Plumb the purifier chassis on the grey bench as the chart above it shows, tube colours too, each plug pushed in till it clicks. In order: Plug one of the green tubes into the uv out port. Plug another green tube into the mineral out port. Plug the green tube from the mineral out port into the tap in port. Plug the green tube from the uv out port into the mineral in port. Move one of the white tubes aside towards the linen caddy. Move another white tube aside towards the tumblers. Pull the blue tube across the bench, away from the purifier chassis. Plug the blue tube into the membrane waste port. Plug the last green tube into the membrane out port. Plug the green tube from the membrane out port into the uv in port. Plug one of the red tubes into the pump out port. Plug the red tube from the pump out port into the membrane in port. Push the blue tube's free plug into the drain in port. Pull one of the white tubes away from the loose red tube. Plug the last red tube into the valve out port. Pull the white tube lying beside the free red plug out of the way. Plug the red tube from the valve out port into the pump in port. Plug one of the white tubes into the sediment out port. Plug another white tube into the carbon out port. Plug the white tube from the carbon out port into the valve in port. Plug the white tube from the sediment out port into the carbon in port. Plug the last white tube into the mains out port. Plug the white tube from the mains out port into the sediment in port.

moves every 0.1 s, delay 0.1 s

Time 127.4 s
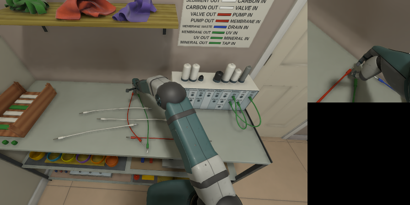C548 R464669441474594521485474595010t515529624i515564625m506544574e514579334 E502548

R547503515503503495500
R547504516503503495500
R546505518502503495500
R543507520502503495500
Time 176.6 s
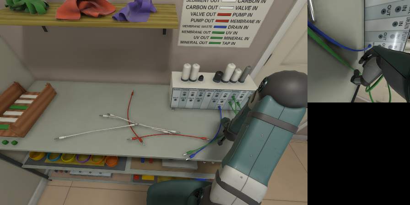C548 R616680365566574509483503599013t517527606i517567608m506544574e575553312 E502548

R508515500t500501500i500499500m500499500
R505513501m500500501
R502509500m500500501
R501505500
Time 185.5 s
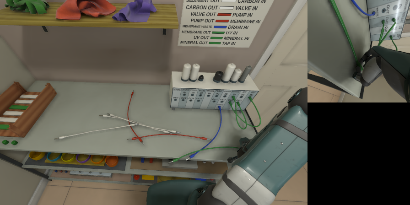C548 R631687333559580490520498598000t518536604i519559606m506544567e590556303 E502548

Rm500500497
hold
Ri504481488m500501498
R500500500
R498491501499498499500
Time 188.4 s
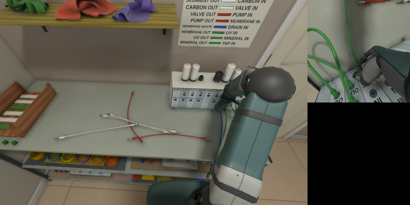C548 R612667394567563540433574495000t518536605i519558607m506545563e567554317 E502548

R500500500500500500500
R500500501
R501499504
R503499506
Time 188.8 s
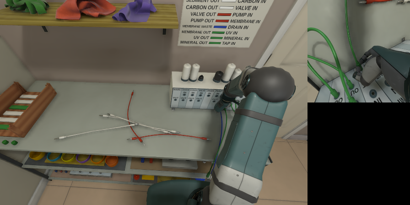C548 R612667394567563540433574495000t518536605i519558607m506545563e568554317 E502548

R503499505
R501500504
R500500504t502518490
R500500505
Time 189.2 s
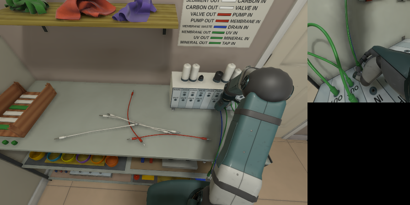C548 R613667396567563540433574495000t518536605i519558607m506545563e568555318 E502548

R500500505500499500500
R500500505
hold
hold
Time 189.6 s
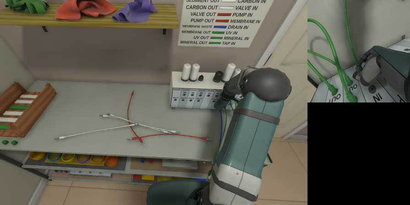C548 R613667398566563540433574494000t518536605i519558607m506545563e568556319 E502548

R499500500
hold
hold
hold
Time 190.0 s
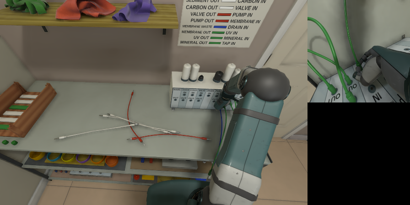C548 R613667399566563540433574494000t518536605i519558607m506545563e568556320 E502548

R499500504500504502500
R499500507500507503500
R499500510500506502500
R500500509t502514493i503484489
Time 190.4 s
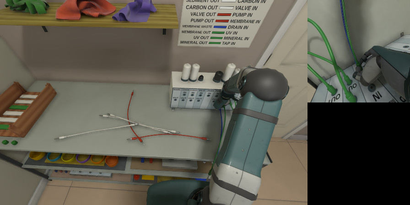C548 R612667400567564537431573498000t518536605i519558607m506545563e568557321 E502548

R500500506500501500500t501505498i501494497
R500500501t500499500i500501500
Rt499497501i499503500
Rt499495501i499505500
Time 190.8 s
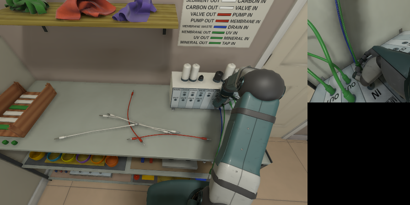C548 R612667402567565535431572500001t519535605i519559607m506545563e568559322 E502548

R499499500500500500500
R497499498501500500500t500498500
R497499491505498497500t500499500m500499505
R498500484508497495500t500501500i500499500m500499506
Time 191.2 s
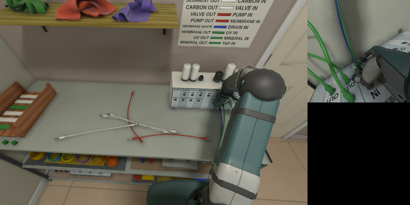C548 R612667401567565536431572500008t518531606i518564607m506545563e568558321 E502548

R500500486506497496500t500500501m500500506
R501501494503499498500i500500501m500500506
Rm500500505
hold
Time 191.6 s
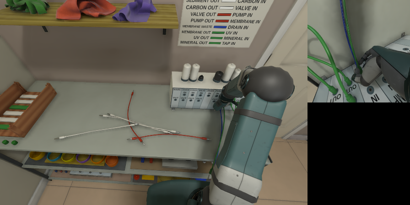C548 R611667397569558543435576504008t518531606i518563607m506544570e567554317 E502548

Rm500500502
Rt500505500i501495500
hold
Ri500494500
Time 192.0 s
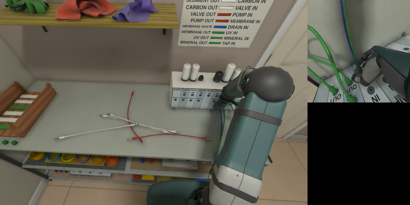C548 R612667397570558543435576504007t518532607i518563608m507544574e567554317 E502548

Ri500495500
Ri500495500
Rt500497499i500499499
Rt501506496i502491495m500500499
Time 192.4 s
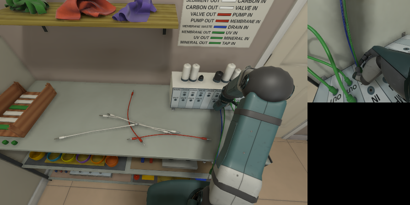C548 R612667397569558543435576504000t518536607i518556609m507544574e567554317 E502548

Rt502516490i504484489m500500497
Rt503522486i505480485
Ri504481486m500500497
R501500500m500500497
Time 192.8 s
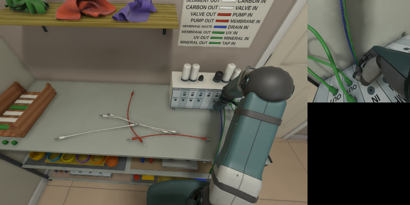C548 R612667397569558543435576504000t518537605i519554607m507544571e567554317 E502548

R501501500i505481486m500500497
Ri504480486m500500497
Rt503520488m500500497
R500499501
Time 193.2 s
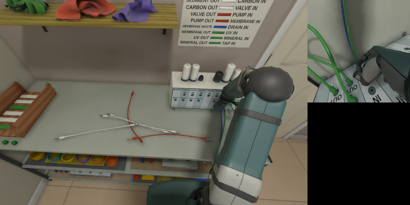C548 R612667397570558543435576504000t518538605i519554607m507544568e567554318 E502548

R501499503t503520487m500500497
R501499505
R501499507
R501499509t503521487m500501498
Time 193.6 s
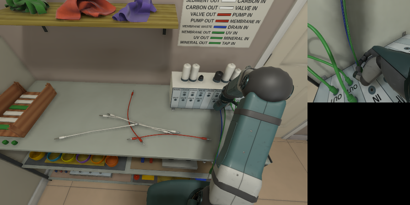C548 R612667398569558543435576504000t518538605i519554607m507544565e567554318 E502548

R501499510
R502499512
R502500511500500500500
R502499509
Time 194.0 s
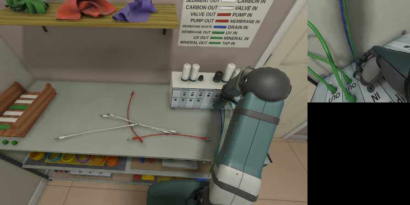C548 R612667400569558543434575504000t518538605i519554607m507545563e567556319 E502548

R502499509
R502499510
hold
hold
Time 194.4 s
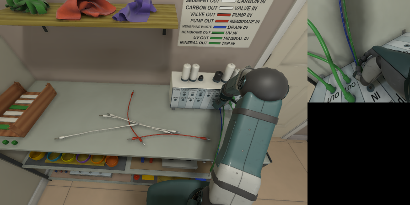C548 R612667402569558543434575504000t519538604i520554606m507545563e567556321 E502548

R502499505t502518490i504482489m500500501
R502499501t500508497i501493496m500499505
Rt499496501i499506500m500499509
R501498501t499491503i498511501m500500507
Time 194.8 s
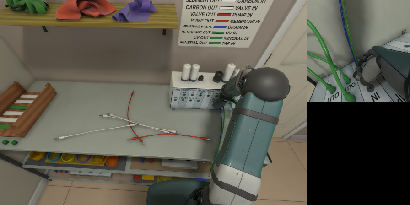C548 R612667401569558543435575504000t518537605i519554607m507544565e567556320 E502548

R496492498t499490503i498512501m500500503
R489485493500499500500t499493502i498511502m499500502
R483478487500498500500t500498500i500504501m499499504
R481475485500498500500i500499500
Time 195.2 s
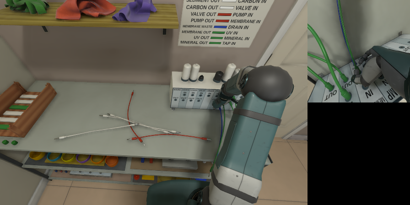C548 R609663399569558544434575504012t517528607i517567608m506544571e566553317 E502548

R481480487499498500500t500501499m500500502
R484488490499498500500
R491495494
hold
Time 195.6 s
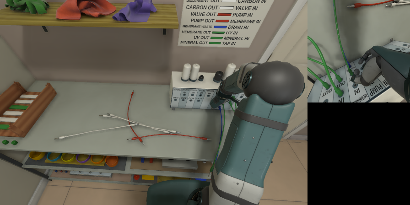C548 R602656394567558546434575501011t517529606i517566608m506543574e561546310 E502548

hold
R500500500500500500500
hold
R500497500e500497500
R500492500e500492501
R500486500e500486501
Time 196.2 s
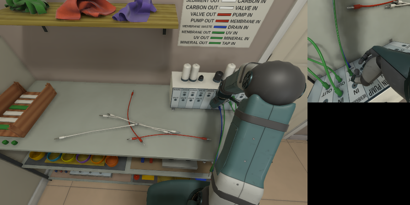C548 R602655394567558546434575501011t517529606i517565608m506543574e560545309 E502548

R500480500e500481500
R500476500e500478499
R500473500e499476498
R500474500e499476498
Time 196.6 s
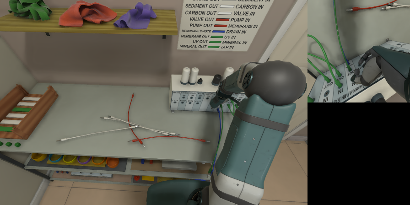C548 R602655394567558546434575501011t517529606i517565608m506543574e560545309 E502548

R500477500e500478499
R500480500e500479501
R500480500e500479501
R500479500e500479500
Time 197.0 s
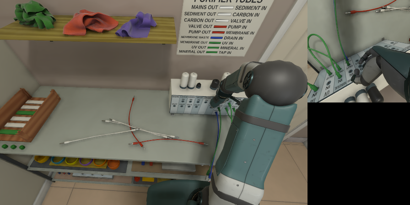C548 R601654394567558546434575501011t517529606i517565608m506543574e560545308 E502548

R500479500e500479500
R500479500e500479500
R500479500e500479500
R500479500e500479500
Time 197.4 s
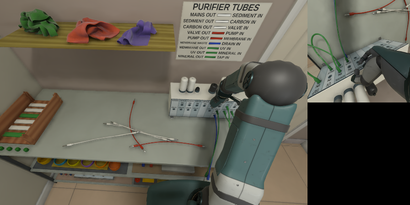C548 R601654394567558546434575501011t517529606i517565608m506543574e560545309 E502548

R500479500e500479501
R500478500e500478500
R500479500e500479500
R500479500e500479500
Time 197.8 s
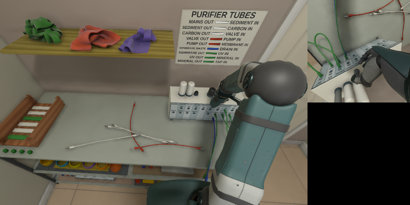C548 R601654394567558546434575501011t517529606i517565608m506543574e560545309 E502548

R500480500e500480501
R501483500e501480502
R501488500e501484503
R500494500e501491502
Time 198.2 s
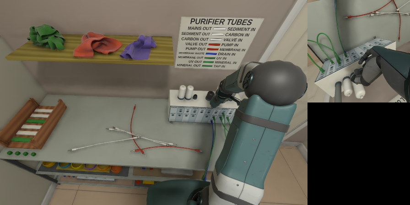C548 R602654394567558546434575501011t517529606i517565608m506543574e560545309 E502548

hold
hold
hold
hold
hold
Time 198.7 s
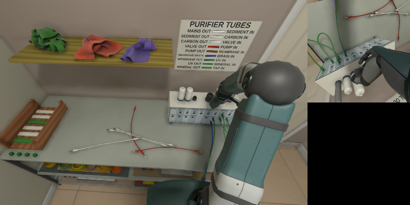C548 R602656394567558546434575501011t517529606i517565608m506543574e560545309 E502548

R500496500e500497500
R500489500e500489500
R500481500e500481500
R500476500e500477499
R500476500e500477499
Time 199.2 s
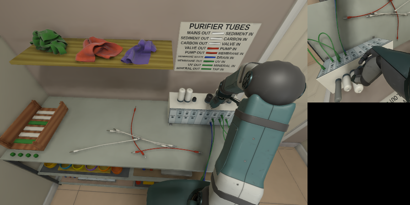C548 R602655394567558546434575501011t517529606i517565608m506543574e560545309 E502548

R500480500e500479501
R500488500e501486501
hold
hold
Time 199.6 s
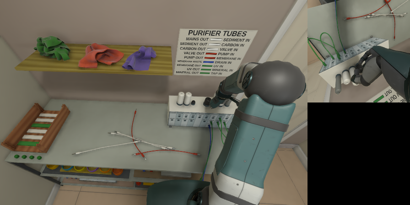C548 R602656394567558546434575501011t517529606i517565608m506543574e560545310 E502548

hold
hold
hold
R497510490500502501500t500498500i500502500
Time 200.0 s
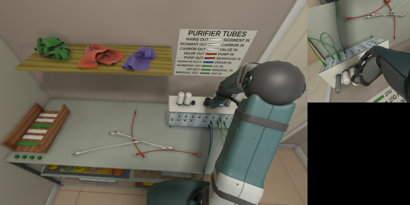C548 R601656394567558546434575501011t517529606i517565608m506543574e560545309 E502548

R494521480501505502500
R491531470502508503500i500501500
R489537464503510503500
R487542461503510504500
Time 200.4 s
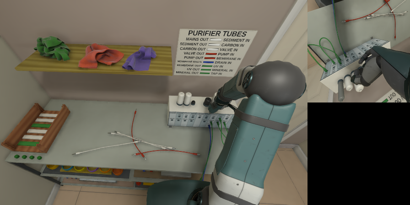C548 R599663386569559542433574507013t517527606i517567608m506543574e560545309 E502548

R487542460503510504500
R487542460503511504500
R487542460503511504500
R487542460502510504500
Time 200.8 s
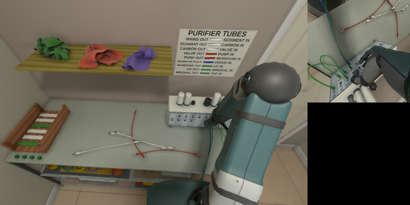C548 R594681369572561534431569521013t517527606i517567608m506543574e562548313 E502548

R487542460502510504500
R487542461503511504500
R487542461503511504500
R487542461503511504500
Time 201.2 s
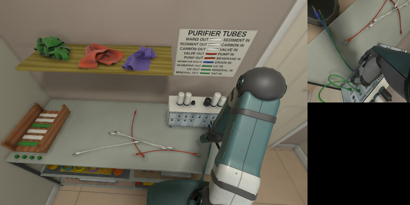C548 R589699352573564526431564534013t517527606i517567608m506543574e567558322 E502548

R487542460503511504500
R487542460503511504500
R487542461503511504500
R487542461503512504500
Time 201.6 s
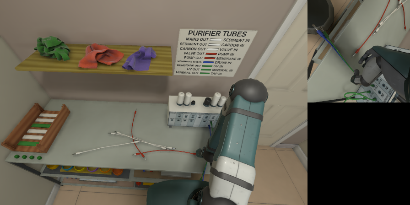C548 R584717335572567517435559548013t517527606i517567608m506543574e573577333 E502548

R487541462503512504500
R489537465503511504500
R490531469503509503500
R492523477502507502500
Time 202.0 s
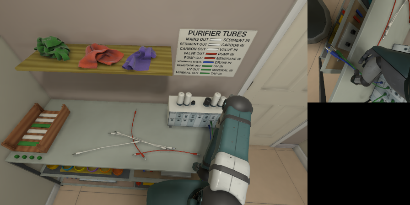C548 R579734319570571508441552561013t517527606i517567608m506543574e579602338 E502548

R495517484501505502500
R497509492
R499504497500501500500
hold
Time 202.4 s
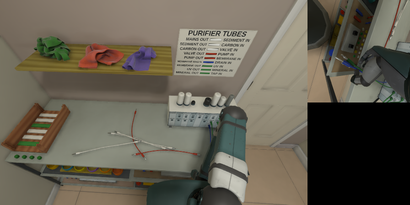C548 R576742311569572504444550567013t517527606i517567608m506543574e581615338 E502548

R500500500
hold
hold
R498506500502495496500t500502499i500498499
R496513499504489492500t500506498i501494497m500500498
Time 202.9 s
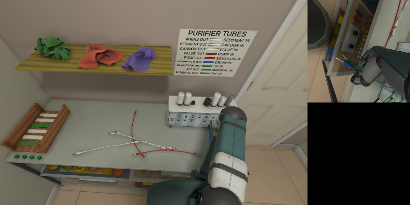C548 R576742311569572504444550567013t517527606i517567608m506543574e581616338 E502548

R495519498505485489500t500502499i500498499m500501500
R496520500506485488500t501506498i501495498m500500498
R499519501505488490500t500499501i500500501m500500501
R503516502503493492500t501503499i501495499m500500498
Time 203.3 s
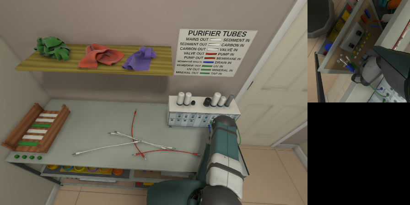C548 R575750312577559524440554559006t518532605i518562606m506544573e578631338 E502548

R505511502502498496500t500497502i500502502m500500502
R506507502501501499500t500503501i500497501
R504503501i500497502
R502500500500501500500
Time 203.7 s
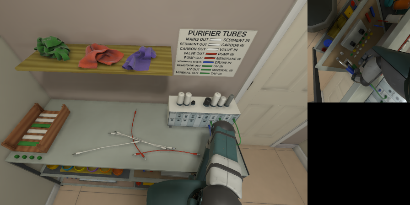C548 R577754313579555527441556558005t518532606i518561608m506543574e578638336 E502548

R501499499t500503500i501495500
R501499499t500503500i501494499
hold
Rt500502500i500495500
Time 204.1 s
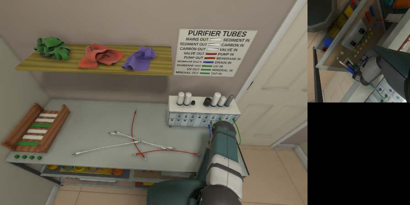C548 R578753313579555527442556559000t518536606i519555608m506543574e579638336 E502548

Rt500502500
Rt500503500
Rt500495500i499510500
R501499500500501500500t499490501i498514499
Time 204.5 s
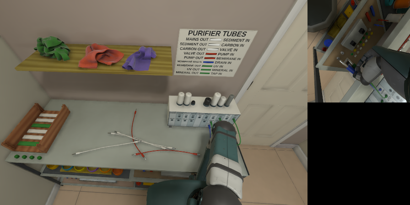C548 R578753312579555527442556559000t518538606i519552608m506543574e579638336 E502548

R501499499t499489502
R501499499t500494500i499506500
R501500499
Rt500500499
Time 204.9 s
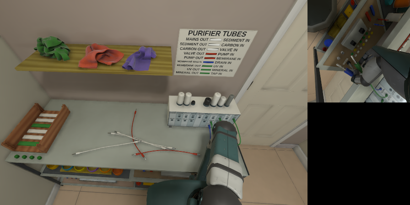C548 R578753312580555526442556559011t517528607i517565607m506543574e579638335 E502548

hold
hold
hold
hold
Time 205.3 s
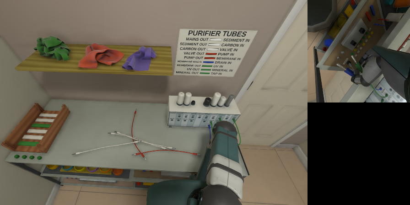C548 R578753312580555526442556559011t517528607i517565608m506543574e580638335 E502548

hold
R500499499t500505500i500495500
R500499499500501500500
Ri500495500
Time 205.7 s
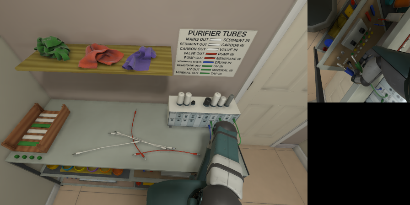C548 R578753312580555526442556559008t517530607i518563608m506543574e580638335 E502548

Ri500495500
Rt500502500i500495500
Rt500498500i501495500
R500498500t501503497i501496497m500500499
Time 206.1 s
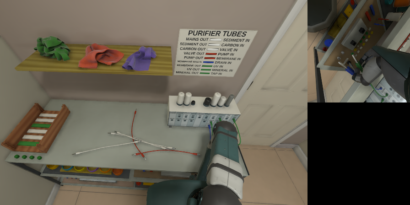C548 R578753312580555526442556560003t517533607i518558609m506543574e580638335 E502548

R499488501498500501500t502512493i503489492m500500497
R496477502496499503500t503521488i504483487
R489468506490498508500t503520488i503483488m500500497
R481464511484499514500t502518489i502483489m500500497
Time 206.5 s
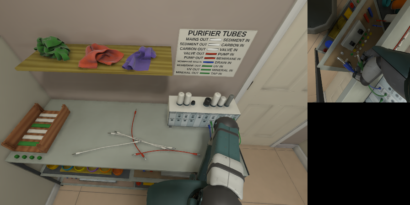C548 R577747312578558524440556557000t519538604i520552605m506544569e579632337 E502548

R471467519484504517500t501517490i503485491m500501498
R463475527487510518500t500518489i503485490m500501498
R459482533491516517500t501519487i504483488m500500497
R459488537495520515500t501520486i504482487m500500497
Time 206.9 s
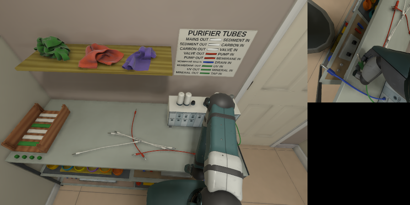C548 R564735320562578505431551551000t520540605i520550606m506545565e564601344 E502548

R462492541499523513500t501520486
R465495544502524512500t501521485i504481485
R470498546506523511500t501522485
R474501547510522511500
